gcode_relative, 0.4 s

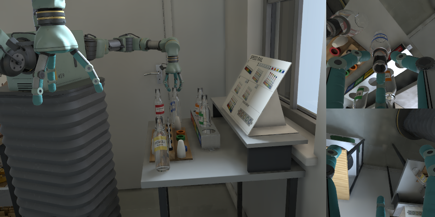R 378 -357 400, 0 0 -100, 0 100 0, 142, tips 0 -82 147, 71 41 147, -71 41 147. L 346 574 208, 0 0 -100, -12 99 0, 43, tips 0 29 147, 26 -15 146, -26 -14 147. Base. Camera 828 -875 516, -35 90 -27, 94 34 -7

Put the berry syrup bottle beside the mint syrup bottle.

T2 G91 G1 X-0.5 Y-0.5 Z-9.1 A0.0 B0.0 C0.0 S42.7
